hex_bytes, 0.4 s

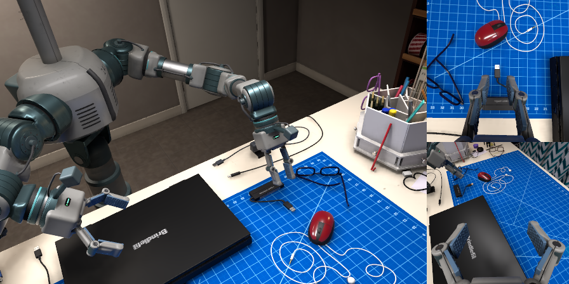R -222 489 408, 82 56 9, 10 2 -100, 96. L 111 625 644, 23 86 -45, -88 -2 -47, 30. Camera 721, -7 61 79, 99 11 0

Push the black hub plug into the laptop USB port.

8008008008008008000007C28079AE87675179AAFB
